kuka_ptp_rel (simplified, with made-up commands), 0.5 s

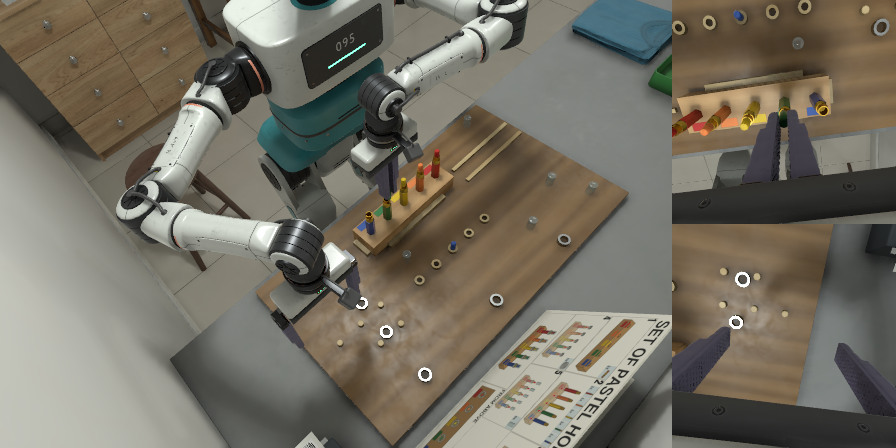R joints 92 58 -79 89 -89 102 -152, 494 -358 175, 0 0 -100, 6 -100 0, 128. L joints 98 -2 -85 89 98 -95 96, 364 -90 174, 0 0 -100, 6 -100 0, 10. Torso joints 337. Base. Camera 809 -448 970, -48 24 -84, 62 77 -14

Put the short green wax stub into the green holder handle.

L: PTP_REL {A1 -0.82, A2 -0.13, A3 -0.62, A4 1.47, A5 -0.73, A6 0.78, A7 1.45}
L: GRIP(8.0)
